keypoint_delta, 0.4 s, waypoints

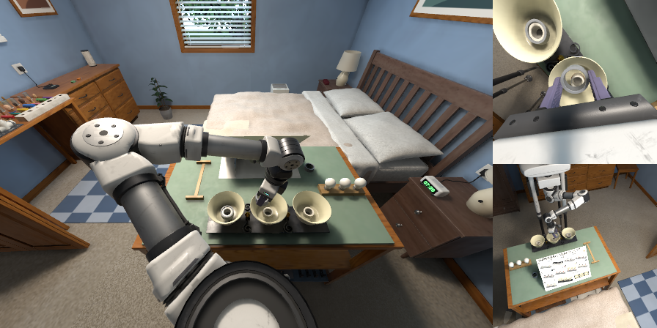R 59 488 329, -21 97 10, 43 0 90, 48. Base. Head 0 45. Camera 658, 0 71 71, 100 0 0

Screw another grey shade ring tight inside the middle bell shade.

R526539485507500503492500488 B501499501
